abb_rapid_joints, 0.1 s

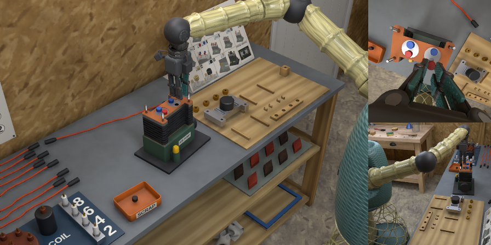R joints 115 23 80 86 -67 -92 -108, 776 13 251, 0 -1 -100, -17 -98 1, 18. Torso joints 503. Camera 92 1217 1197, 38 -69 -62, -88 -48 -1
MoveAbsJ [114.9,23.0,80.2,86.2,-67.3,-92.3,-108.3], vmax, fine, tool0;
g_MoveTo 18.1;
Set_torso [503.1];

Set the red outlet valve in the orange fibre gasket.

MoveAbsJ [113.8,23.3,80.2,87.1,-68.3,-91.6,-107.8], vmax, fine, tool0;
g_MoveTo 0.1;
